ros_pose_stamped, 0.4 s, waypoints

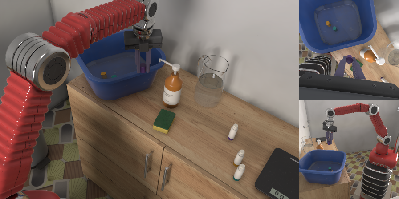R 509 -432 208, 8 -6 -100, -1 -100 5, 24. Camera -373 -304 931, 70 -13 -71, -12 -99 6
pose: {position: {x: 0.5087, y: -0.4317, z: 0.2076}, orientation: {x: 0.999, y: -0.002, z: 0.040, w: 0.028}}
gripper: {position: 0.0238}

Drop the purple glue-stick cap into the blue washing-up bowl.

pose: {position: {x: 0.5906, y: -0.3811, z: 0.1938}, orientation: {x: 0.998, y: 0.002, z: 0.056, w: 0.031}}
gripper: {position: 0.0004}
